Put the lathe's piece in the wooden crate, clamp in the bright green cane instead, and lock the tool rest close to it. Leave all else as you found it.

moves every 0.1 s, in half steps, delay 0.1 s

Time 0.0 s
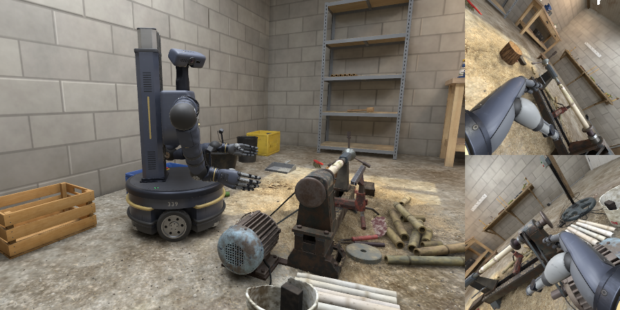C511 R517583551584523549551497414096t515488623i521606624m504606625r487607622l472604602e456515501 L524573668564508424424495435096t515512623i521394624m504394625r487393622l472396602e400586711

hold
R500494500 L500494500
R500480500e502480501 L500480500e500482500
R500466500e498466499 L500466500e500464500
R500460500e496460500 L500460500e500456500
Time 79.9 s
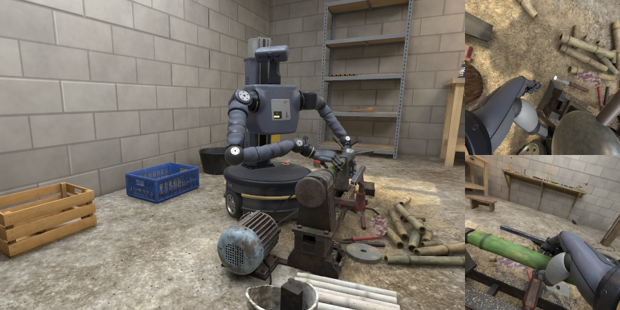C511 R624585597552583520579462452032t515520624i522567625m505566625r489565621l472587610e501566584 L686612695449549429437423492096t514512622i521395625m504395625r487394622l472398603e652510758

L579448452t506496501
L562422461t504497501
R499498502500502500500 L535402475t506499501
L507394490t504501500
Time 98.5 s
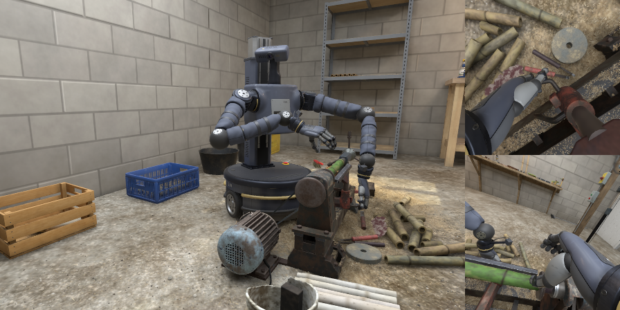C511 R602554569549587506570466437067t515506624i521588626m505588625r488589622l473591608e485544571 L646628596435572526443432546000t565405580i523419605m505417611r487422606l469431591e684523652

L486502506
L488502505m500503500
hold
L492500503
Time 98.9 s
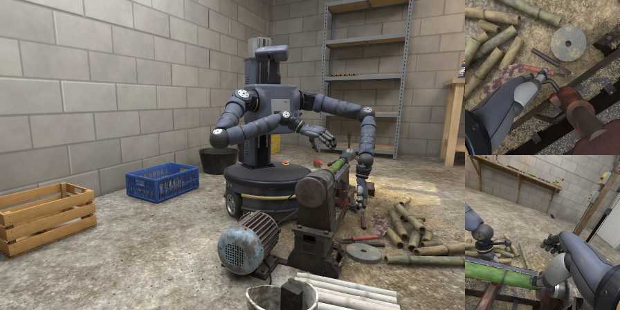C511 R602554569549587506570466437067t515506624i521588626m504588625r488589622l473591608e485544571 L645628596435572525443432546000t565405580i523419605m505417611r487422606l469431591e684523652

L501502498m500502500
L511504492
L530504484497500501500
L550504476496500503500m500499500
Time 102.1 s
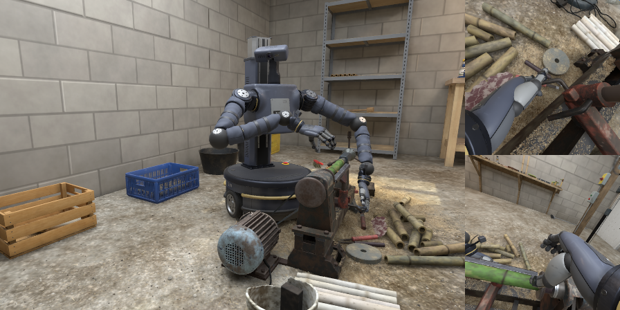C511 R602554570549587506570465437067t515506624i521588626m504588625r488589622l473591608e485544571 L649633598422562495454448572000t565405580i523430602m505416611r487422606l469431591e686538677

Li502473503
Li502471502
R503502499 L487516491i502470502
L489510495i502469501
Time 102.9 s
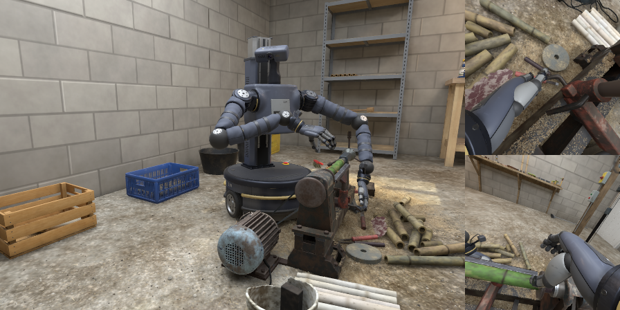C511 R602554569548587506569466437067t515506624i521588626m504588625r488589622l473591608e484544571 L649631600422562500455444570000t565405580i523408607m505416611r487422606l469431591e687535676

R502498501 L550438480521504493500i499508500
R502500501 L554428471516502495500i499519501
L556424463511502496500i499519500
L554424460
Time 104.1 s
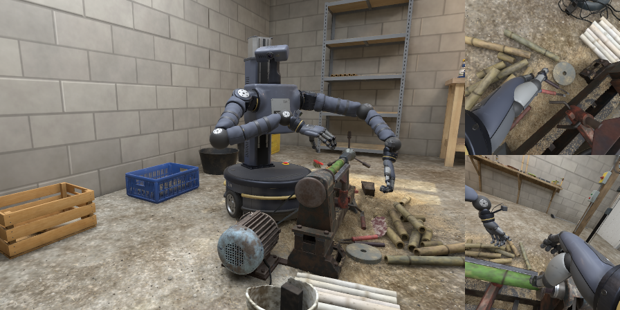C511 R602554569549587506570466437067t515506624i521588626m505588625r488589622l473591608e485544571 L670602587425565510453437562000t565405580i523419605m505416611r487422606l469431591e691519669

L500500500
hold
hold
hold
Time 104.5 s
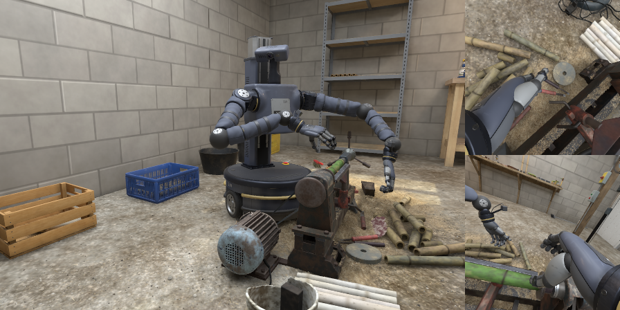C511 R602554569548587506570466437067t515506624i521588626m504588625r488589622l473591608e485544571 L670602587425565510453437562000t565405580i523419605m505416611r487422606l469431591e691519669

hold
hold
hold
hold
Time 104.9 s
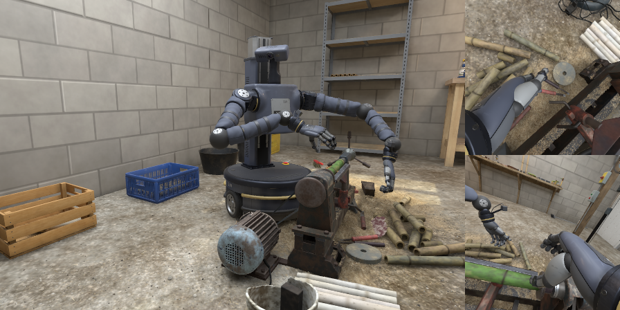C511 R602554569548587506570466437067t515506624i521588626m504588625r488589622l473591608e485544571 L670602587425565510453437562000t565405580i523419605m505416611r487422606l469431591e691519669

done
